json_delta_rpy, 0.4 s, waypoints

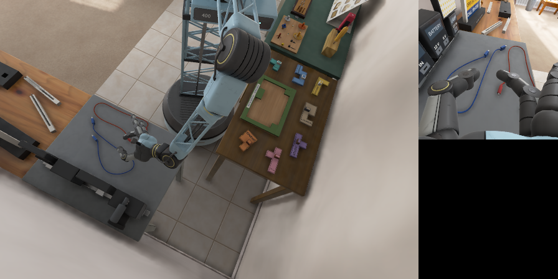R 636 -374 119, -29 -84 -46, -95 29 7, 32, tips 0 -29 176, 30 122 159, 0 27 178, -30 122 159. Base. Camera 988 -112 1113, -37 11 -92, -3 99 13

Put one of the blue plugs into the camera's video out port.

{"arm": {"position": {"x": 9.9, "y": -106.7, "z": -34.3}, "rotation": {"roll": 0.0, "pitch": 4.2, "yaw": -13.9}, "thumb": {"thumb_x": 0.0, "thumb_y": 0.1, "thumb_z": 0.1}, "index": {"index_x": 0.0, "index_y": 2.7, "index_z": -2.6}, "middle": {"middle_x": 0.0, "middle_y": 0.2, "middle_z": -0.4}, "ring": {"ring_x": 0.0, "ring_y": 2.7, "ring_z": -2.6}}, "base": {"forward": -0.3, "left": 0.0, "turn_left": 0.0}}
